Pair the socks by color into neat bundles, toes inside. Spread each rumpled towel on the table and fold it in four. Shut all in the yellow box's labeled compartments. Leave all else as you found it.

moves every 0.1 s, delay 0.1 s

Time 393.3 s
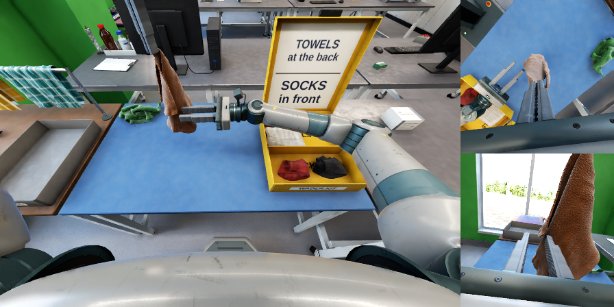C555 R452597356400504499499500600032e598593324 L441552369500600500417500556003e383509312 E500554

hold
hold
hold
hold
hold
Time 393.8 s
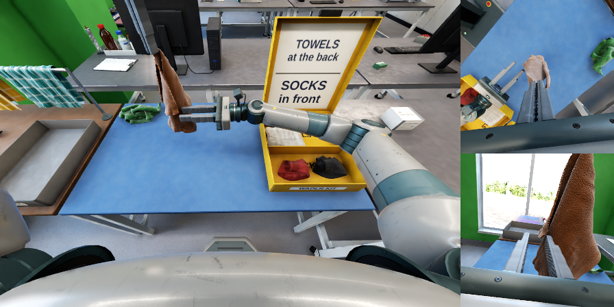C555 R452597356400504499499500600032e598593324 L441552369500600500417500556003e383509312 E500554

hold
hold
hold
hold
hold
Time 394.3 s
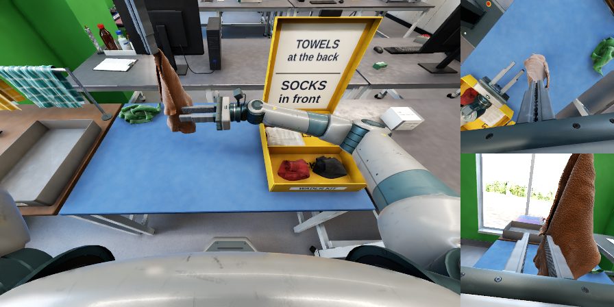C555 R452597356400504499499500600032e598593324 L441552369500600500417500556003e383509312 E500554

hold
hold
hold
hold
hold
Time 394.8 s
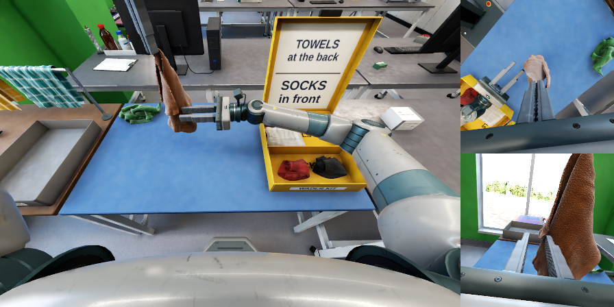C555 R452597356400504499499500600032e598593324 L441552369500600500417500556003e383509312 E500554

hold
hold
hold
hold
hold
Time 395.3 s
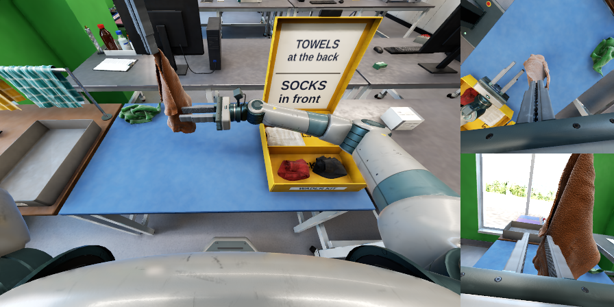C555 R452597356400504499499500600032e598593324 L441552369500600500417500556003e383509312 E500554

hold
hold
hold
hold
hold
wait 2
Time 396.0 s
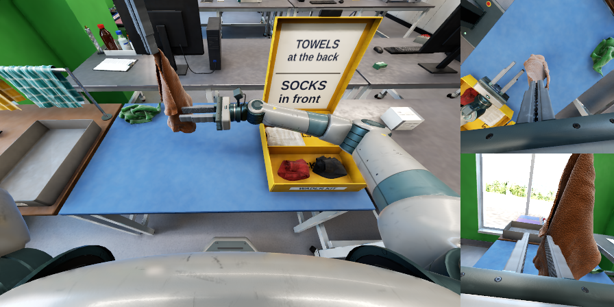C555 R452597356400504499499500600032e598593324 L441552369500600500417500556003e383509312 E500554

hold
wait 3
R498499499
R495499499
R492499499
R490499499
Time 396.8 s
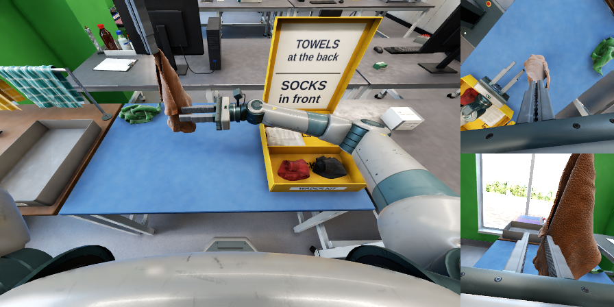C555 R451597356400504499499500600032e597593325 L441552369500600500417500556003e383509312 E500554

R488500499
R487500499
R486499499
R487499499
R489499499
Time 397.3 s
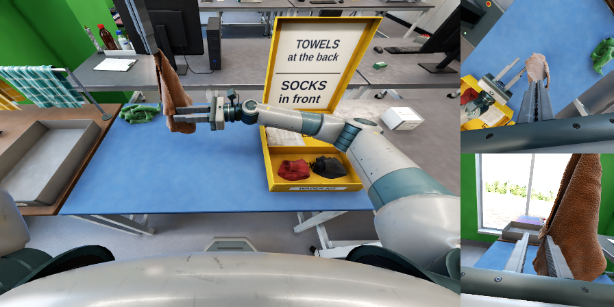C555 R446597356400504499499500600032e592593327 L441552369500600500417500556003e383509312 E500554

R492500499
R495499498
hold
hold
hold
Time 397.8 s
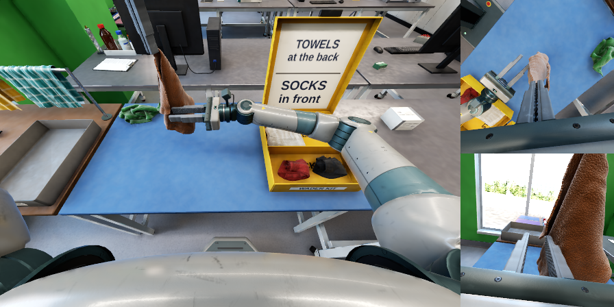C555 R443597356400504499499500600032e590593327 L441552369500600500417500556003e383509312 E500554

R501499499
hold
hold
hold
hold
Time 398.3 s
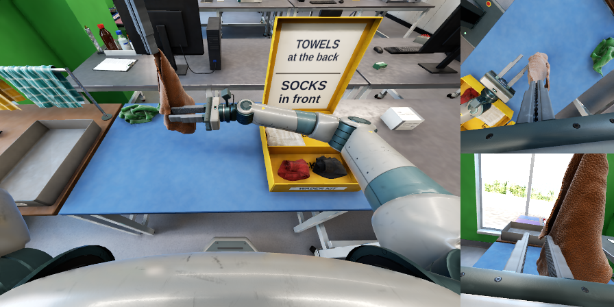C555 R443597356400504499499500600032e590593327 L441552369500600500417500556003e383509312 E500554

hold
hold
hold
hold
hold
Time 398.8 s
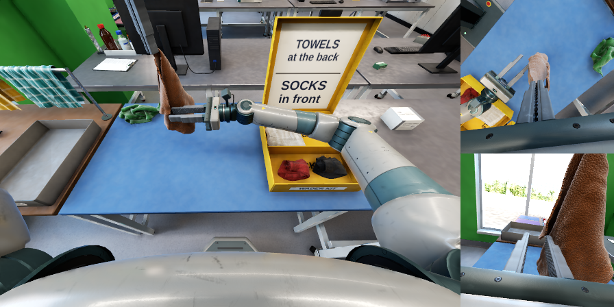C555 R443597356400504499499500600032e590593327 L441552369500600500417500556003e383509312 E500554

hold
hold
hold
hold
hold
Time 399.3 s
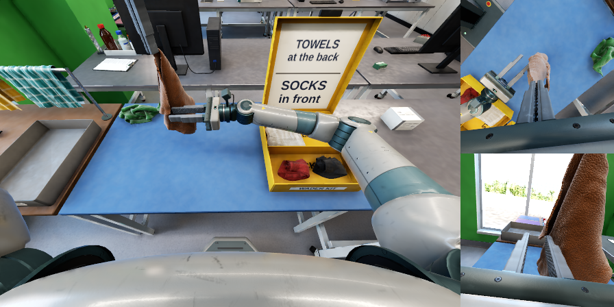C555 R443597356400504499499500600032e590593327 L441552369500600500417500556003e383509312 E500554

hold
hold
hold
hold
hold
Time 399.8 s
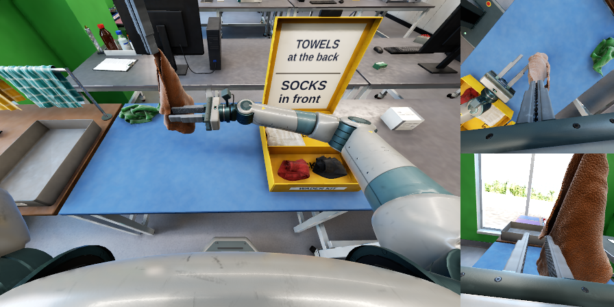C555 R443597356400504499499500600032e590593327 L441552369500600500417500556003e383509312 E500554

hold
hold
hold
hold
hold
R500498498498498500510
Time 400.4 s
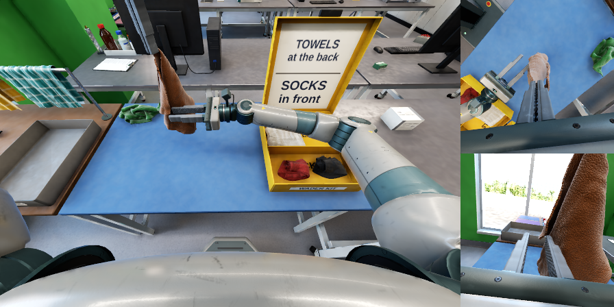C555 R443597356400504499499500600032e590593327 L441552369500600500417500556003e383509312 E500554

R499498498496497500500
R498498498495495500500
R498498497494494499500
R498498496493492499500
R498497496492492498500
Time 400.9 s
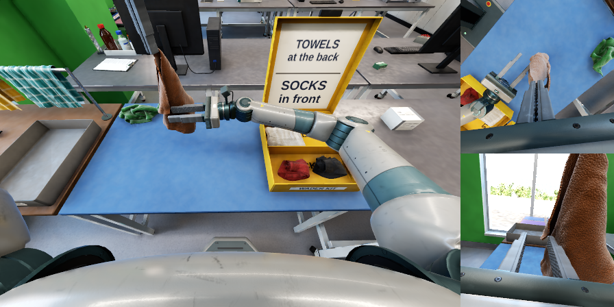C555 R442597356400505492492507599042e588593328 L441552369500600500417500556003e383509312 E500554

R497497496492491498500
R497497497491490498500
R497497496491490499500
R497497496490490499500
R498497496491490498500
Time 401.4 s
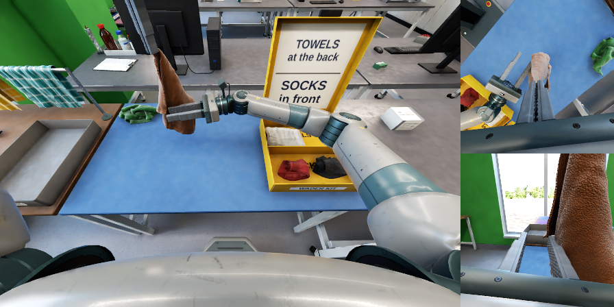C555 R441596355403505477479520596042e582591330 L441552369500600500417500556003e383509312 E500554

R498497496491491498500
R498497496492492498500
R498498496493493499500
R498497497494493499500
R499498498495494499500
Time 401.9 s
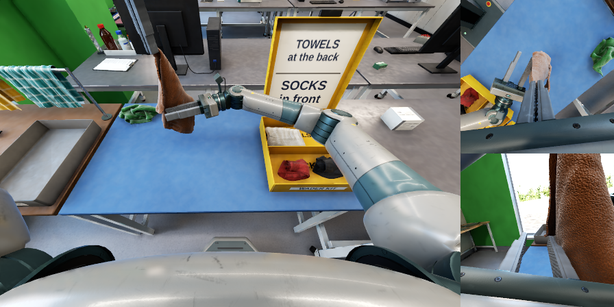C555 R440596354406504465468532589042e576590332 L441552369500600500417500556003e383509312 E500554

R500497498
hold
hold
hold
hold
hold
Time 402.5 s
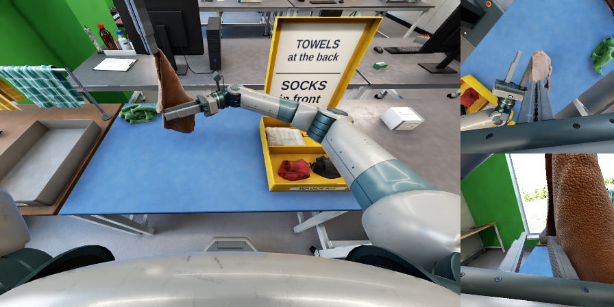C555 R439595353408504462466534587042e574589333 L441552369500600500417500556003e383509312 E500554

hold
hold
hold
hold
hold
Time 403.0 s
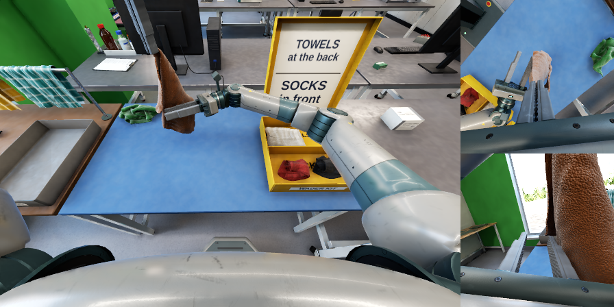C555 R439595353408504462466534587042e574589333 L441552369500600500417500556003e383509312 E500554

hold
hold
hold
hold
hold
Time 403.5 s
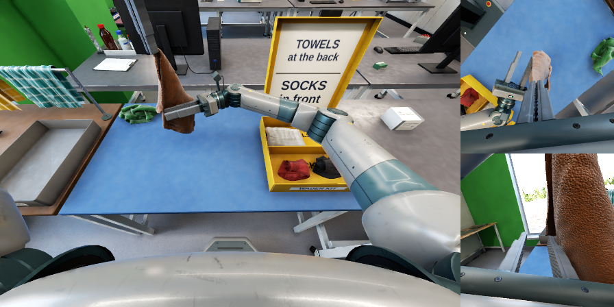C555 R439595353408504462466534587042e574589333 L441552369500600500417500556003e383509312 E500554

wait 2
R500499499500500500506
R499499499500503500500
R498499499499506500500
R498499499499509500500
R498498500499510500500
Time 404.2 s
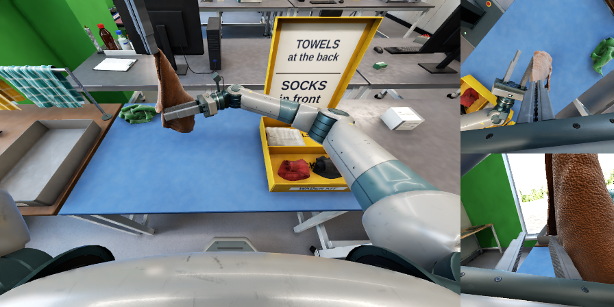C555 R439595354406503467470535589048e576590332 L441552369500600500417500556003e383509312 E500554

R498498500500511500500
R498498501500512500500
R497498501499514500500
R496497501499515500500
R496497501499516500500
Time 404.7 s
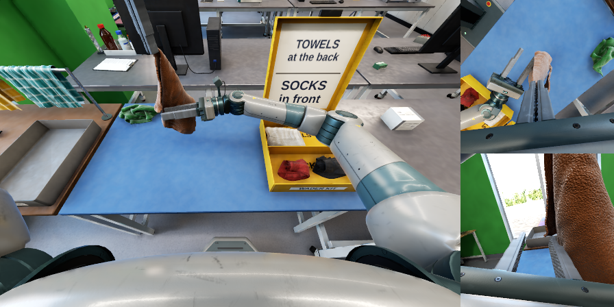C555 R437595354401503485487536592048e582590331 L441552369500600500417500556003e383509312 E500554

R496497502499517500500
R495497503499518501500
R495496503499518501500
R496496503499519501500
R496496504499519500500
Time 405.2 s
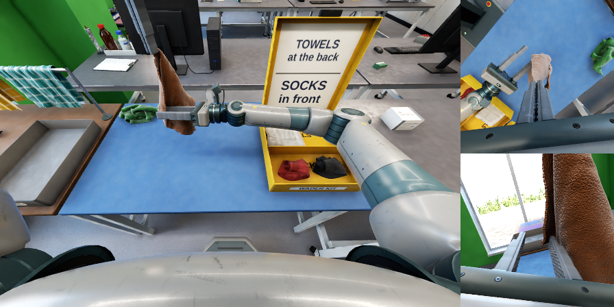C555 R434594356401503510511538592048e585587331 L441552369500600500417500556003e383509312 E500554

R496496504498519500500
R496496504498518500500
R497496503498517501500
R497497503499516501500
R498497503499515501500
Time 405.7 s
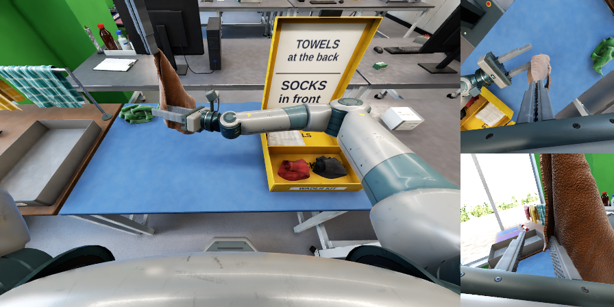C555 R433593358406503535533540585048e580581334 L441552369500600500417500556003e383509312 E500554

R498497503499514500500
R498496502499512500500
R498497502499512500500
R498497501499511501500
R499497501499510501500
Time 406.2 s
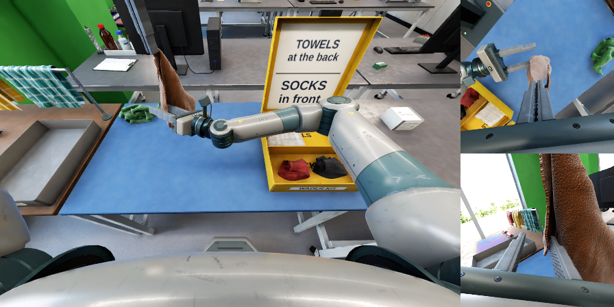C555 R431592359414503552548541577048e573581336 L441552369500600500417500556003e383509312 E500554

hold
hold
R501499499500501500500
hold
hold
hold
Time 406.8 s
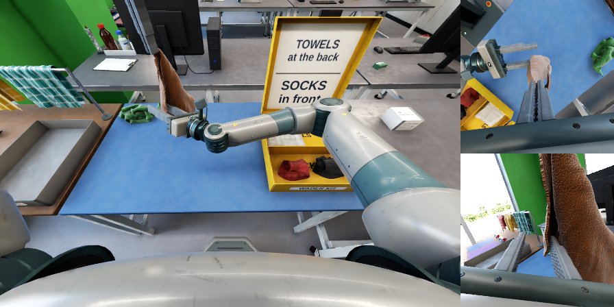C555 R431592360418503556552542574048e570582336 L441552369500600500417500556003e383509312 E500554

hold
hold
R502499500500500500492
R502500501
R503501502500500500492
R503501502
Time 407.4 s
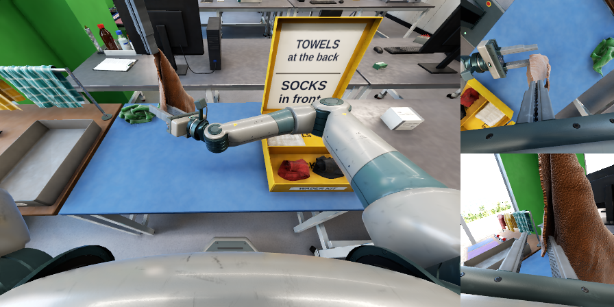C555 R431592360418503556552542574032e570582336 L441552369500600500417500556003e383509312 E500554

R504501503500500500492
R504501503
R504502504500500500492
R503502503
R502501503500500500493
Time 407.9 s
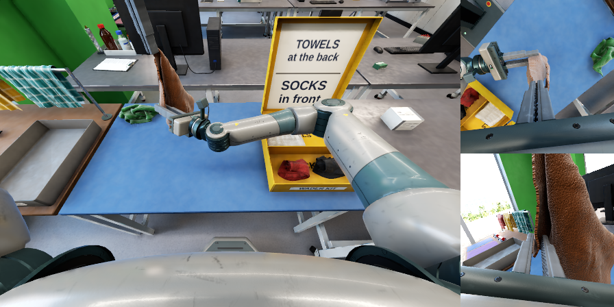C555 R432593362418504556552542574016e572583335 L441552369500600500417500556003e383509312 E500554

R502500502
R502500501500500500497
hold
R501499498500500500497
R501499498
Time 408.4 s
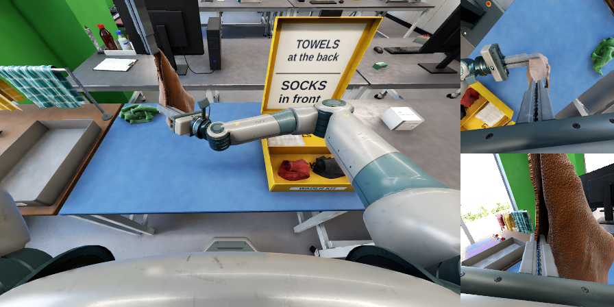C555 R433594363418504556552542574003e572583335 L441552369500600500417500556003e383509312 E500554

hold
hold
hold
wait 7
R504497496501498497500
R508495493502496494500
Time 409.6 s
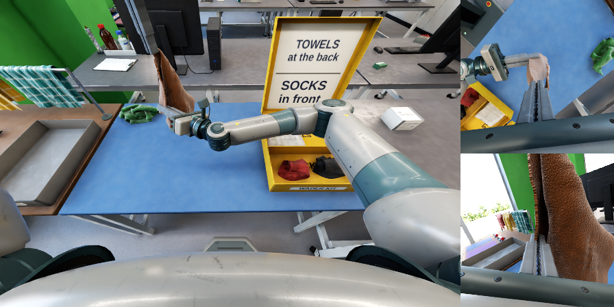C555 R433594363417504556552542574003e572583335 L441552369500600500417500556003e383509312 E500554

R512493491502494492500
R514493490503493490500
R515492490503492489500
R516491490503491488500
R517490491503490487500
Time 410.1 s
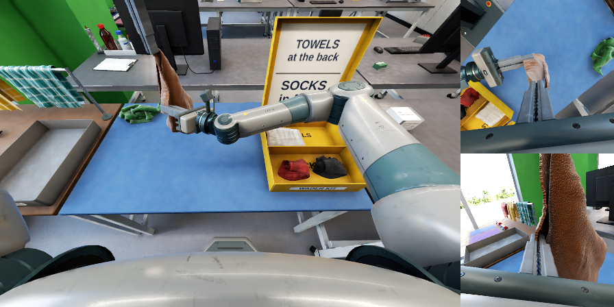C555 R438591359413514548550532581003e579567337 L441552369500600500417500556003e383509312 E500554

R519489491504490486500
R521487492504489485500
R522486492504488484500
R524485494503487483500
R526484496503486483500
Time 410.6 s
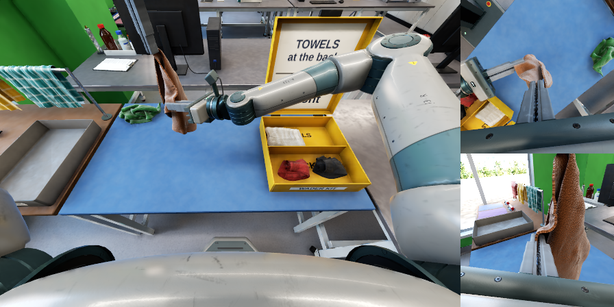C555 R446587356411530535541517589003e586538335 L441552369500600500417500556003e383509312 E500554

R527482498502485482500
R527482499501485482500
R527481501501485482500
R527481502501486483500
R526481504502487484500
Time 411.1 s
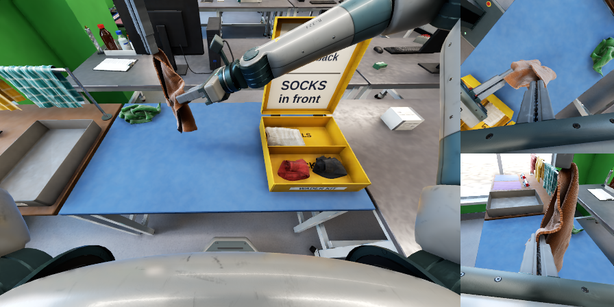C555 R457579357416551518524507597003e586504324 L441552369500600500417500556003e383509312 E500554

R525481504502488485500
R524482505501488486500
R523483506501489487500
R521484506501490488500
R519486506501491489500
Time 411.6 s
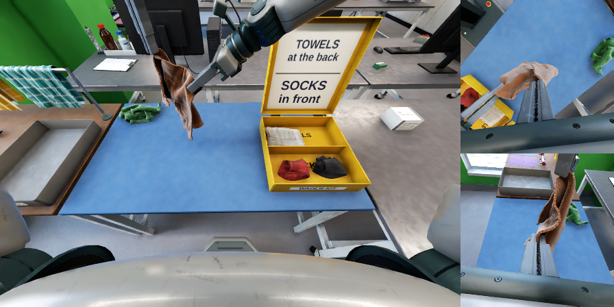C555 R467572359425566505509501600003e579486313 L441552369500600500417500556003e383509312 E500554

R518486506501492490500
R516487506501492492500
R511490504501495494500
R507495502
hold
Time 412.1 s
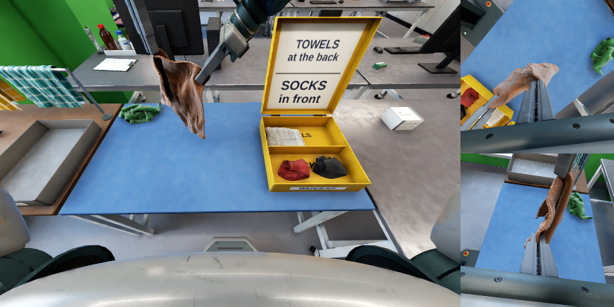C555 R472568362433574500500500600003e575481310 L441552369500600500417500556003e383509312 E500554

hold
hold
hold
hold
hold
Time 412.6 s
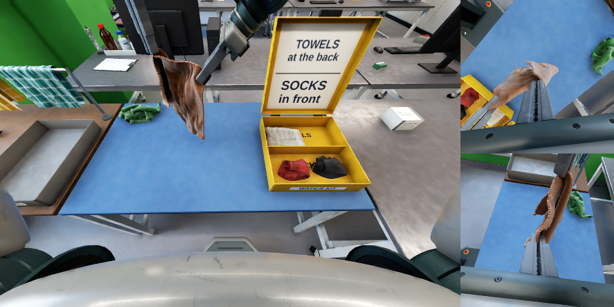C555 R473568362433574500500500600003e575481310 L441552369500600500417500556003e383509312 E500554

L501499499500500500537
hold
hold
hold
hold
